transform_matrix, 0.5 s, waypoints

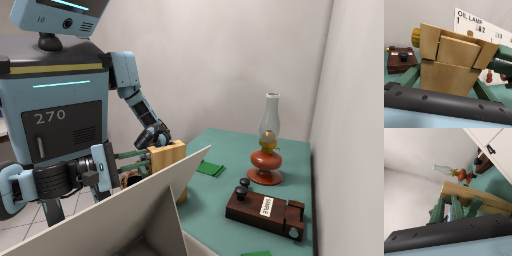R 517 65 1019, 28 96 2, 47 -12 -87, 19. L 548 122 957, 95 -28 -11, -28 -96 2, 110. Base. Camera 983 -201 1283, -68 65 -33, 70 72 -1
right matrix: 0.836 0.471 0.282 0.517 -0.254 -0.123 0.959 0.065 0.486 -0.874 0.017 1.019; gripper: 0.019
left matrix: 0.108 -0.281 0.954 0.548 -0.009 -0.960 -0.282 0.122 0.994 0.022 -0.106 0.957; gripper: 0.110
base: 0.000 0.000 0.000

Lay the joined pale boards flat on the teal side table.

right matrix: 0.837 0.471 0.280 0.517 -0.250 -0.126 0.960 0.066 0.487 -0.873 0.012 1.018; gripper: 0.000
left matrix: 0.110 -0.281 0.953 0.549 -0.007 -0.959 -0.282 0.121 0.994 0.024 -0.107 0.956; gripper: 0.091
